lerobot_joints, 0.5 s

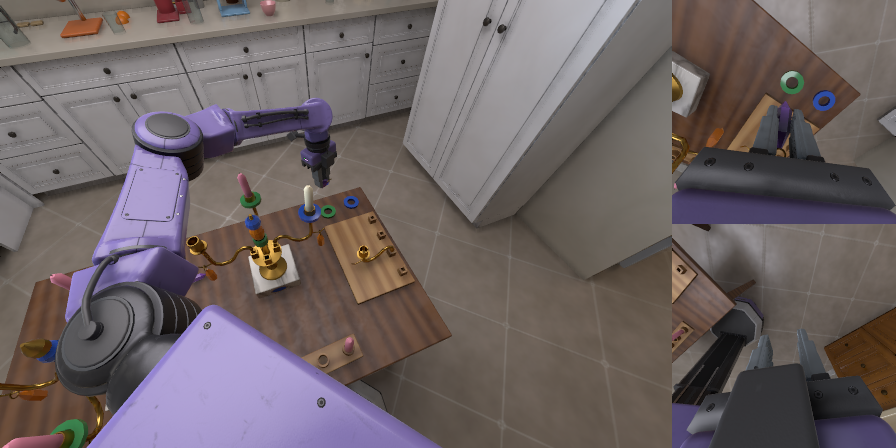R joints 101 60 101 87 -27 -145 63, 523 -359 407, 0 0 -100, 39 -92 0, 35. L joints 99 46 62 69 -46 -87 -62, 598 347 176, -3 -7 -100, 97 -26 -1, 19. Torso joints 758. Base. Head 29 54. Camera 115 35 744, 51 28 -81, 48 -88 0
{"right_j1.pos": 101.2, "right_j2.pos": 60.0, "right_j3.pos": 101.1, "right_j4.pos": 87.2, "right_j5.pos": -27.5, "right_j6.pos": -144.8, "right_j7.pos": 63.2, "right_grip.pos": 38, "left_j1.pos": 99.1, "left_j2.pos": 46.2, "left_j3.pos": 62.3, "left_j4.pos": 68.5, "left_j5.pos": -46.3, "left_j6.pos": -87.1, "left_j7.pos": -62.0, "left_grip.pos": 21, "t1.pos": 758.5, "forward.pos": 0.0, "left.pos": 0.0, "turn_left.pos": 0.0, "pan.pos": 28.6, "tilt.pos": 54.3}

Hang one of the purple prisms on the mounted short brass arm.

{"right_j1.pos": 101.3, "right_j2.pos": 60.0, "right_j3.pos": 101.1, "right_j4.pos": 87.2, "right_j5.pos": -27.4, "right_j6.pos": -144.8, "right_j7.pos": 63.2, "right_grip.pos": 38, "left_j1.pos": 89.8, "left_j2.pos": 56.4, "left_j3.pos": 66.6, "left_j4.pos": 49.2, "left_j5.pos": -23.0, "left_j6.pos": -107.4, "left_j7.pos": -101.3, "left_grip.pos": 0, "t1.pos": 758.5, "forward.pos": 0.2, "left.pos": 0.0, "turn_left.pos": 0.0, "pan.pos": 28.5, "tilt.pos": 54.3}
